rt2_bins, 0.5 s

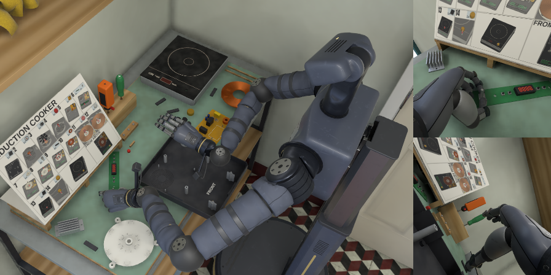R 551 35 940, 79 -36 -50, 61 36 71, 96, tips 15 -12 123, 21 106 124, 4 106 125, -13 107 122, -28 104 102. L 614 310 835, 40 -44 -80, -73 -68 1, 2, tips 18 -34 106, 21 -58 109, 7 -45 62, -10 -42 56, -22 -42 51. Base. Camera 26 934 2253, 24 -57 -79, -87 -48 8

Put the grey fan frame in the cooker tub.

0 128 128 128 128 128 128 0 128 128 128 128 128 128 128 128 128 128 128 128 128 128 128 130 109 128 128 127 193 255 129 126 126 129 131 126 128 128 128 129 127 128 128 128 128 128 128 128
